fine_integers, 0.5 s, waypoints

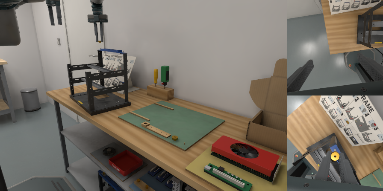R 651 122 1189, 0 -1 -100, 71 -71 0, 22. L 472 400 1306, 0 0 -100, 0 -100 0, 128. Base. Camera -76 -1057 1219, 67 68 -31, 71 -70 0
65066,12170,118856,28967,12004,-31,2217,47239,39972,130616,-31412,-2,36,12800,0,0,0

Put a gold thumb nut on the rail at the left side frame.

65104,12188,116413,28959,12004,-41,0,47246,40001,130606,-31405,-8,19,12800,-16,42,0
